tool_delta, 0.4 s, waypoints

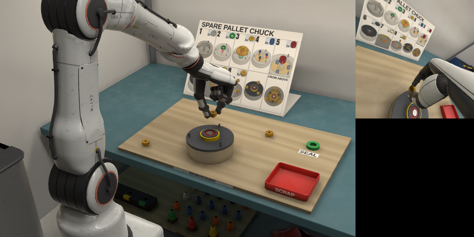R 74 655 1215, 0 100 -1, 85 1 52, 8, tips 21 47 176, 23 88 177, 9 64 89, -14 61 79, -31 60 72. Base. Camera 776, -3 49 87, 100 6 0

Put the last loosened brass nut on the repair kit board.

R605548503499501470492t501507498i501493498m500500500r500500500l501500500
